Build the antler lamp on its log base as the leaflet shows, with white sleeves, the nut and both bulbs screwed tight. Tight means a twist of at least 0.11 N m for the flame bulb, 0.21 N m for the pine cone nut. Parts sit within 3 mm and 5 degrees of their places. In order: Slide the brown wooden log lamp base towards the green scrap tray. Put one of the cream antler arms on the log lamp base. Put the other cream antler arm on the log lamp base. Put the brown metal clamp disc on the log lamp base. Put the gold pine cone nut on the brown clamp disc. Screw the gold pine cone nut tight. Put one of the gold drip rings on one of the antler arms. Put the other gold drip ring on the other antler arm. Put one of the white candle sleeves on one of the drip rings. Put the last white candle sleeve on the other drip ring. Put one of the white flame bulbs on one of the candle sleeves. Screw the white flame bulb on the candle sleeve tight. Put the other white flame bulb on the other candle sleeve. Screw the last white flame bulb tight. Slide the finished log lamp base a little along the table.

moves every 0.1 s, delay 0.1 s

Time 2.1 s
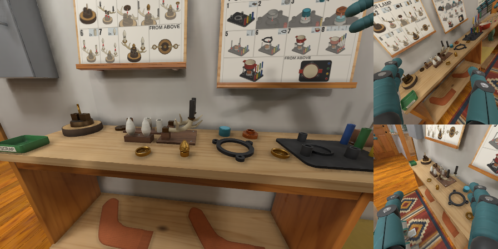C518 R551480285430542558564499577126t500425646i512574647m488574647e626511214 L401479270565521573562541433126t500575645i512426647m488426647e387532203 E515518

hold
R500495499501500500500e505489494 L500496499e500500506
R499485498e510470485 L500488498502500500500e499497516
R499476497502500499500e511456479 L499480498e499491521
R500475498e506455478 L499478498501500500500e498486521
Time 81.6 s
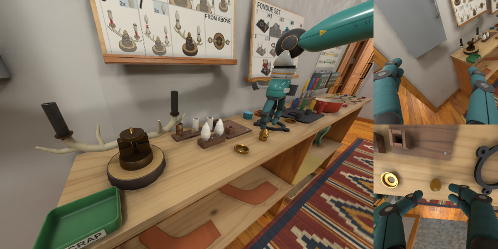C525 R575547348500600500578500563047t500467645i512531646m488532646e621469293 L399480184495520598591541497126t500575645i512426647m488426647e427538136 E471525

R499519500t500501500i500499500m500499500
R499519500t500507499i500495499m500495499
R499515500t500502500i500499500m500498500
R500510500t500508498i500494499m500494499
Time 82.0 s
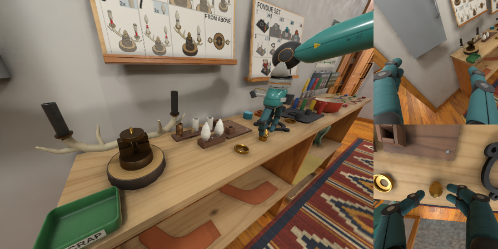C525 R575555348500600500578500563038t500472645i512528646m488527646e620473294 L399480184495520598591541497126t500575645i512426647m488426647e427538136 E471525

R500506500t500499501i500500501m500501501
hold
hold
Rm500501500
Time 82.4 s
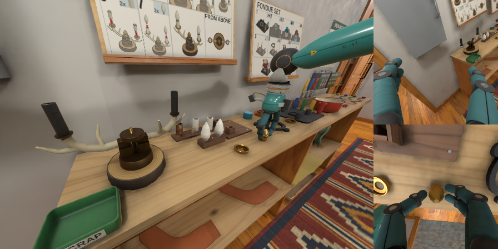C525 R575557348500600500578500563038t500472646i512527647m488527647e620474294 L399480184495520598591541497126t500575645i512426647m488426647e427538136 E471525

hold
Rt500505500i500496500m500495500
Ri500495500
Rt500506500i500495500m500495500
Rt500506500i500495500m500494500
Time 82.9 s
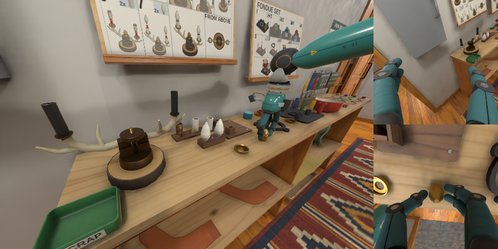C525 R575557348500600500578500563030t500476646i512523647m488523647e620474294 L399480184495520598591541497126t500575645i512426647m488426647e427538136 E471525

Rt500506500i500495500m500494500
Rt500501500i500495500m500498500
Rt500504499i500498500m500497499
Rt500510496i500494498m500492497
Rt500516494i500490496m500488496
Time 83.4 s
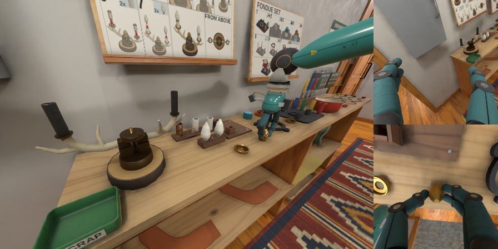C525 R575557348500600500578500563024t500479646i512520647m488521647e620474294 L399480184495520598591541497126t500575645i512426647m488426647e427538136 E471525

hold
Rt500515494i500490496m500488496
hold
hold
R500498500
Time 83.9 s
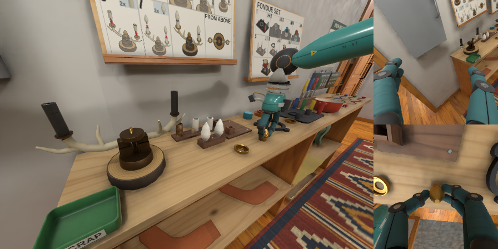C525 R575557348500600500578500563022t500480645i512519646m488520647e620474294 L399480184495520598591541497126t500575645i512426647m488426647e427538136 E471525

R500494500500501500500
R497488500500503500500
R490483498500505500500
R472480494500510500500
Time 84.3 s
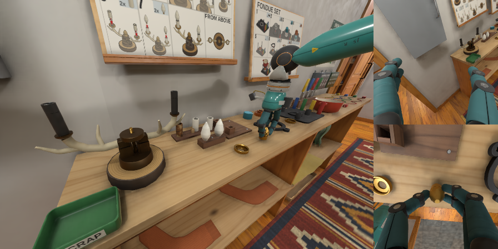C525 R574554348500600500579500561022t500481645i512519646m488520647e620472294 L399480184495520598591541497126t500575645i512426647m488426647e427538136 E471525

R454479489499514500500t500516494i500488496m500487495
R443481483499515500500m500486495
R442484479500514499500
R443484476500514500500
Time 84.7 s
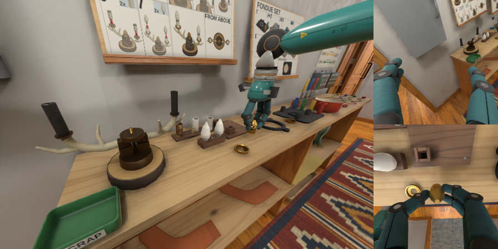C525 R557546343500600499589500547022t500481645i512519646m488520647e615474299 L399480184495520598591541497126t500575645i512426647m488426647e427538136 E471525

R447483474500514500500
R450482472500514500500e471504517
R451481470500514500500e468502517
R451480468499514500500
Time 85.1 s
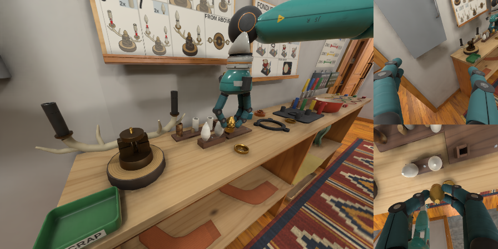C525 R531538331500600500597500525022t500481645i512519646m488520647e599478308 L399480184495520598591541497126t500575645i512426647m488426647e427538136 E471525

R451480467499514500500
R450481468500514500500
R449482469500514500500
R447484472500515501500
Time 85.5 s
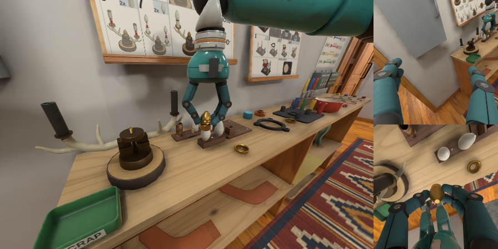C525 R512530319501600500600499507022t500481645i512519646m488520647e586479314 L399480184495520598591541497126t500575645i512426647m488426647e427537136 E471525

R446486476499516501500
R444490482499516500500e444487503
R444493488500516500500e444484498
R449496495500515501500
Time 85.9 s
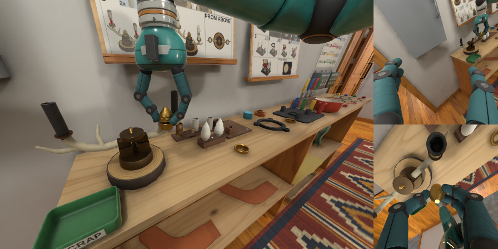C525 R488525309500600499599499484022t500481645i512519646m488520647e561478317 L399480184495520598591541497126t500575645i512426647m488426647e427537136 E471525

R457500498500512501500
R470502500500509500500
R482500501500505500500
R492500501
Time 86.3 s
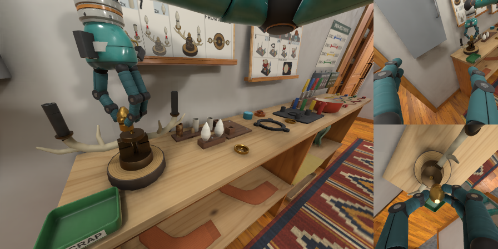C525 R470524307501600499594499466022t500481645i512519646m488520647e543476314 L399481184495520598591541496126t500575645i512426647m488426647e427538136 E471525

R498500500501501501500
hold
hold
R501499504
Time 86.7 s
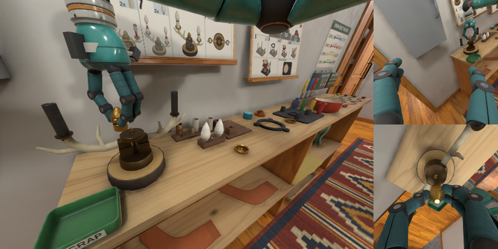C525 R468525308500600500593500464022t500481645i512519646m488520647e541476314 L399481184495520598591541497126t500575645i512426647m488426647e427538136 E471525

R503499508
R505499512
R506500514
R504500511
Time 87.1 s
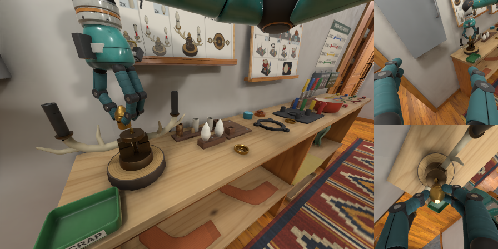C525 R469524311500600500593500464022t500481645i512519646m488520647e543475314 L399481184495520598591541497126t500575645i512426647m488426647e427538136 E471525

R502501505
R501501502
hold
hold
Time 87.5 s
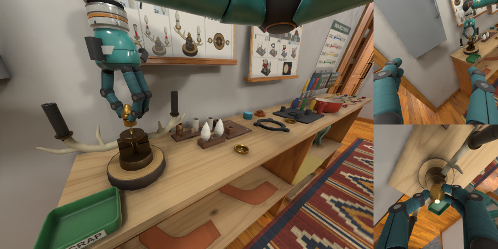C525 R470525314500600500593500464022t500481645i512519646m488520647e544476314 L399481184495520598591541497126t500575645i512426647m488426647e427538136 E471525

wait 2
R500502499
R500504499
R500504500
R499504500
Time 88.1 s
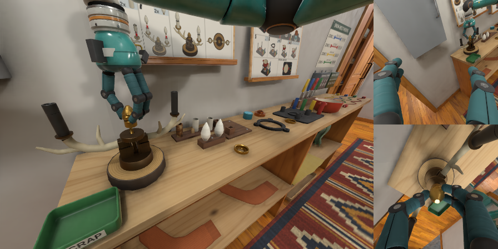C525 R470526314500600500593500464022t500481645i512519646m488520647e544476314 L399481184495520598591541497126t500575645i512426647m488426647e427538136 E471525

R499505500
R500505499
R501504500
R500504500
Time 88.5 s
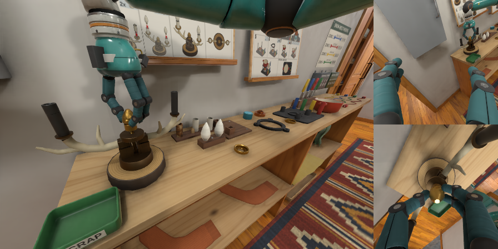C525 R470528314500600500593500464022t500481645i512519646m488520647e544477314 L399481184495520598591541497126t500575645i512426647m488426647e427538136 E471525

R500504500
R500504500
R501505500
R500500500
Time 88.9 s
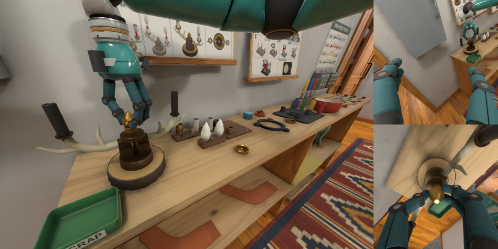C525 R470529314500600500593500464022t500480645i512519646m488520646e544478314 L399481184495520598591541497126t500575645i512426647m488426647e427538136 E471525

hold
R501500500
hold
hold
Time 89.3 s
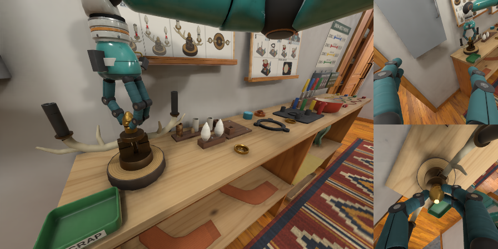C525 R470529313500600500593500464022t500480645i512519646m488520646e544478314 L399481184495520598591541497126t500575645i512426647m488426647e427538136 E471525

hold
R501500500500506500500
R501500500500515500500
R501500501500531500500t500515495i500490497m500488497
R501500501500544500500t500514495i500491497m500489497
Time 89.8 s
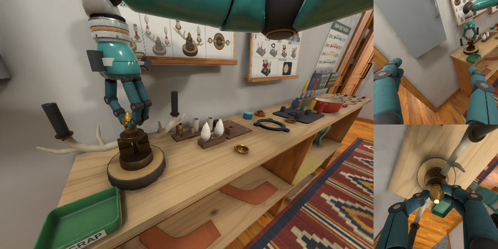C525 R470529314500600500586500450022t500480646i512519646m488520646e544478314 L399481184495520598591541497126t500575645i512426647m488426647e427538136 E471525

R501500501499550500500
R501500501499551500500
R501500500500551499500t500513495
R501500500500551499500i500491497
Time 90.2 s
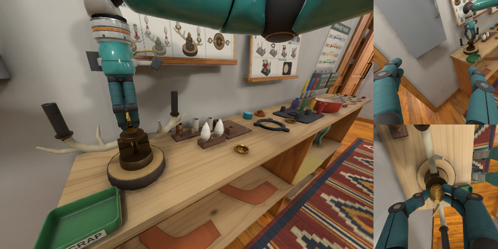C525 R470529314500600500530500404022t500480646i512519646m488520647e545479314 L399481184495520598591541497126t500575645i512426647m488426647e427538136 E471525

R501500500500550500500
R501500500500551500500
R501500500500551500500
R501500500500551500500
